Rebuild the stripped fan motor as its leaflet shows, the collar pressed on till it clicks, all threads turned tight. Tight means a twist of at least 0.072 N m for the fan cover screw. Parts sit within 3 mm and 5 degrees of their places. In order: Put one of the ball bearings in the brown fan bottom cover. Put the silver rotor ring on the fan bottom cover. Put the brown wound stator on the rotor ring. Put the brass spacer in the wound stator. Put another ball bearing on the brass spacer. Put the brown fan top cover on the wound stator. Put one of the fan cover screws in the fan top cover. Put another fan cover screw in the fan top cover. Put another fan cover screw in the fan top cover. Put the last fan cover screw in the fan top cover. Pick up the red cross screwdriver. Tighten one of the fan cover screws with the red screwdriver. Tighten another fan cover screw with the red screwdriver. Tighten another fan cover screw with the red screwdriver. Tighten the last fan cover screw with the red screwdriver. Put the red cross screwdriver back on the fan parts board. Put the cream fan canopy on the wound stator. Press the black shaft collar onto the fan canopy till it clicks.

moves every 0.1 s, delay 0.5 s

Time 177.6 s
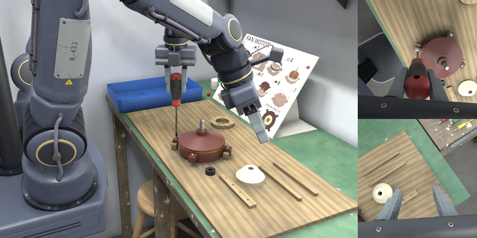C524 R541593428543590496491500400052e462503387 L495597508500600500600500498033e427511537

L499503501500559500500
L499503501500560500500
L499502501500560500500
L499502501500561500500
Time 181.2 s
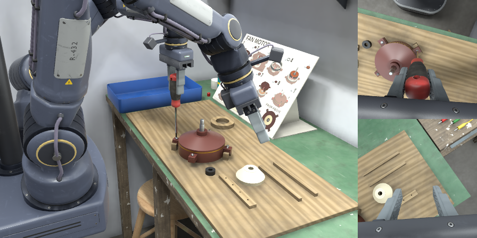C524 R541593428543590496491500400052e462503387 L495597508500600500438500578033e437537560

L499499500500440500500
L499499500500441500500
L499499500500442500500
L499499500500441499500
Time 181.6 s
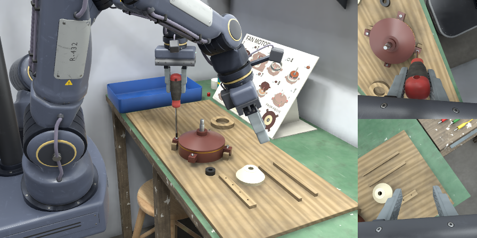C524 R541593428543590496491500400052e462503387 L495597508500600500400500500033e434530556

L499499500500439499500
L498499500500440500500e497490489
L499499500500442500500
L499499500500440500500
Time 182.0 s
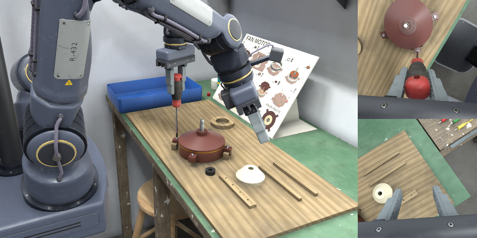C524 R541593428543590496491500400052e462503387 L495597508500600500437500422033e431523551

L499499500500440500500
L499499500500442500500
L499499500500440500500
L499499500500440500500
